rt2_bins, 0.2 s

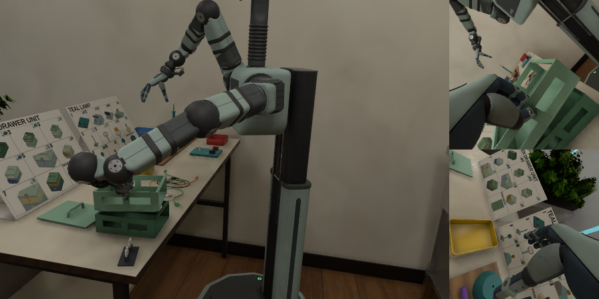R 409 -310 1098, 1 -1 -100, 98 18 1, 81, tips 13 -10 103, 18 89 104, 3 90 105, -11 90 102. L 481 333 935, -14 -35 -93, 37 85 -38, 0, tips 13 -33 103, 17 -44 105, 4 -41 105, -11 -39 102. Base. Camera 391 1247 1323, -18 -95 -27, -98 17 4

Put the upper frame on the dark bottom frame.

0 128 128 128 128 128 128 0 128 128 128 128 128 128 128 128 128 128 128 128 132 125 127 126 129 110 255 128 128 128 128 128 128 128 128 128 128 128 128 128 128 128
